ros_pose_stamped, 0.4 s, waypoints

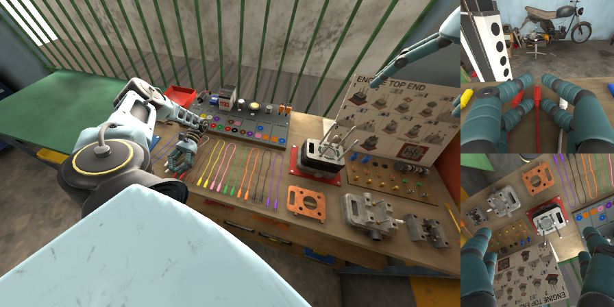R 548 -25 1228, 0 0 -100, 0 100 0, 112, tips 19 -66 131, 19 66 131, -19 66 131, -19 -66 131. L 197 433 846, -90 -34 -26, -35 94 0, 9, tips 19 13 131, 19 -12 131, -19 -12 131, -19 13 131. Base. Head 43 54. Camera 108 52 1399, 43 40 -81, 68 -74 0
right_pose: {position: {x: 0.5478, y: -0.0249, z: 1.2284}, orientation: {x: 0.000, y: -1.000, z: 0.001, w: 0.000}}
right_gripper: {position: 0.1117}
right_thumb: {thumb_x: 0.0186, thumb_y: -0.0659, thumb_z: 0.1312}
right_index: {index_x: 0.0186, index_y: 0.0657, index_z: 0.1312}
right_middle: {middle_x: -0.0186, middle_y: 0.0657, middle_z: 0.1312}
right_ring: {ring_x: -0.0186, ring_y: -0.0657, ring_z: 0.1312}
left_pose: {position: {x: 0.1975, y: 0.4331, z: 0.8463}, orientation: {x: 0.143, y: -0.780, z: 0.109, w: 0.599}}
left_gripper: {position: 0.0087}
left_thumb: {thumb_x: 0.0186, thumb_y: 0.0125, thumb_z: 0.1310}
left_index: {index_x: 0.0186, index_y: -0.0124, index_z: 0.1309}
left_middle: {middle_x: -0.0186, middle_y: -0.0122, middle_z: 0.1308}
left_ring: {ring_x: -0.0186, ring_y: 0.0128, ring_z: 0.1309}
base: {forward: 0.0000, left: 0.0000, turn_left: 0.000}
head: {pan: 0.744, tilt: 0.938}

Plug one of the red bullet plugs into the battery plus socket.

right_pose: {position: {x: 0.5478, y: -0.0247, z: 1.2281}, orientation: {x: 0.000, y: -1.000, z: 0.001, w: 0.000}}
left_pose: {position: {x: 0.1970, y: 0.4329, z: 0.8454}, orientation: {x: 0.140, y: -0.781, z: 0.107, w: 0.599}}
left_gripper: {position: 0.0000}
left_thumb: {thumb_x: 0.0186, thumb_y: 0.0075, thumb_z: 0.1310}
left_index: {index_x: 0.0186, index_y: -0.0074, index_z: 0.1309}
left_middle: {middle_x: -0.0186, middle_y: -0.0081, middle_z: 0.1307}
left_ring: {ring_x: -0.0186, ring_y: 0.0089, ring_z: 0.1309}
base: {forward: -0.0001, left: -0.0001, turn_left: 0.000}
